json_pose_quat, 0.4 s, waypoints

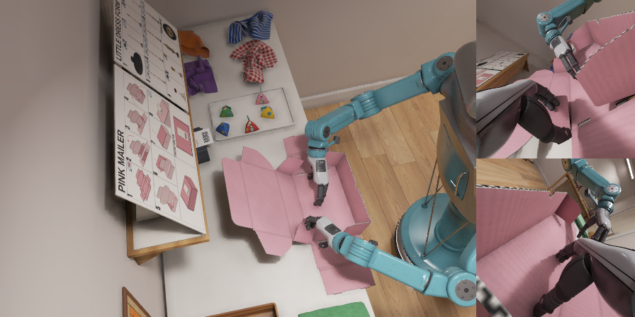R 616 -31 794, 27 4 -96, -5 100 3, 96, tips 12 -11 123, 19 102 125, 4 100 126. L 652 160 832, 35 -22 -91, -32 88 -34, 50, tips 15 -14 125, 21 -78 126, 4 -79 125. Base. Camera 821 822 2213, 3 -59 -80, -98 12 -12
{"right": {"position": [0.616, -0.031, 0.794], "rotation": [0.137, -0.021, 0.990, 0.016], "gripper": 0.096, "thumb": [0.012, -0.011, 0.123], "index": [0.019, 0.102, 0.125], "middle": [0.004, 0.100, 0.126]}, "left": {"position": [0.652, 0.160, 0.832], "rotation": [0.152, -0.193, 0.958, -0.146], "gripper": 0.050, "thumb": [0.015, -0.014, 0.125], "index": [0.021, -0.078, 0.126], "middle": [0.004, -0.079, 0.125]}, "base": [0.000, 0.000, 0.000]}

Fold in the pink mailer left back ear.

{"right": {"position": [0.617, -0.033, 0.776], "rotation": [0.131, -0.022, 0.991, 0.010], "gripper": 0.081, "thumb": [0.015, -0.005, 0.125], "index": [0.021, 0.100, 0.126], "middle": [0.004, 0.102, 0.126]}, "left": {"position": [0.680, 0.143, 0.812], "rotation": [0.276, -0.026, 0.955, -0.104], "gripper": 0.051, "thumb": [0.015, -0.015, 0.124], "index": [0.022, -0.079, 0.126]}, "base": [0.001, 0.000, 0.000]}
